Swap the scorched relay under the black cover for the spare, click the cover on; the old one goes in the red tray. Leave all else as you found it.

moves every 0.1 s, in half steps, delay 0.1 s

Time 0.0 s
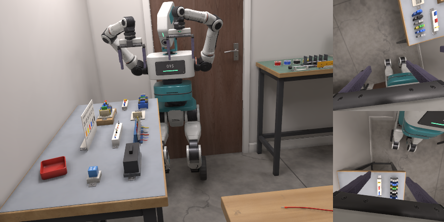C520 R446581686500600500600500491128e405535746 L519573688500600500400500508128e577527730

hold
B501500502
B503500509
B507500518
B511500527
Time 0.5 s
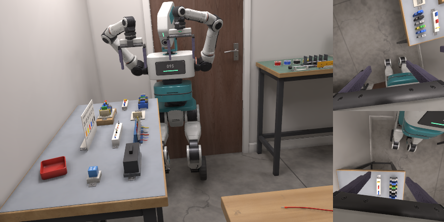C520 R449581684500600500600500494128e406535742 L521573687500600500400500506128e578527731

B514501536
L502500499 B517501544
R504500499 B520501551
B523501558
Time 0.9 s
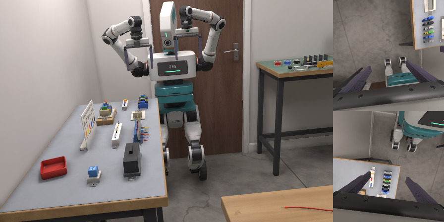C520 R462581670500600500600500507128e412535722 L533573683500600500400500493128e584527734

B525501564
B527502569
B528502573
B530502577
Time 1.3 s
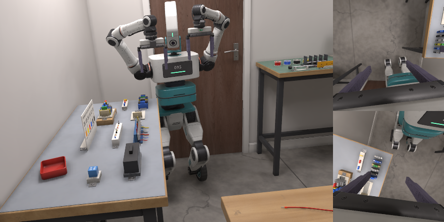C520 R486581652500600500596500527128e426535692 L553573679500600500404500472128e592527739

B531502580
B532502581
L503500501 B531503582
B531503581
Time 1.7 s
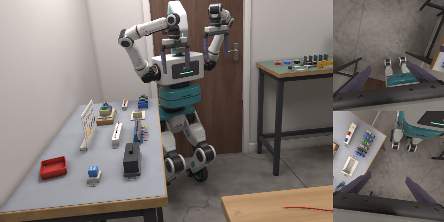C520 R518582637500600500587500550128e450535662 L577573680500600500414500450128e600527748

L501500502 B531502579
B530502577
B528502573
B526502568
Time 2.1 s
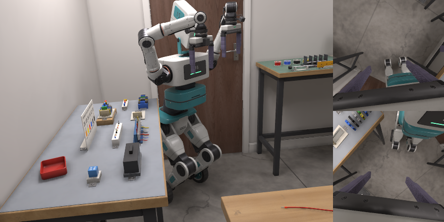C520 R552582631500600500572500569128e480535639 L599573686500600500428500431128e605527758

B525501563
B522501557
B519501550
B517501543
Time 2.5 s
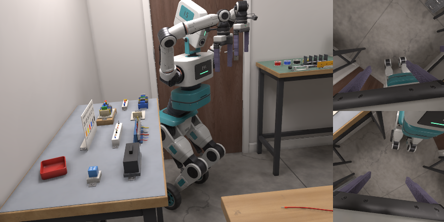C520 R577582632500600500559500581128e505535627 L614573695500600500441500419128e608527766

B514500535
R499500498 L499500498 B510500526
B506500517
R496500499 L497500499 B503500508
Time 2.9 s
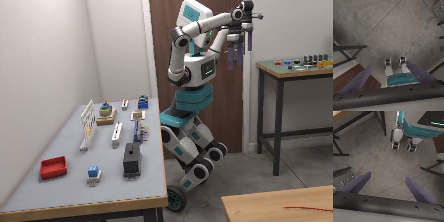C520 R589581633500600500552500585128e518535623 L620573699500600500448500415128e608527770

R497500499 B502500500
B505500494
B511500488
B517500482
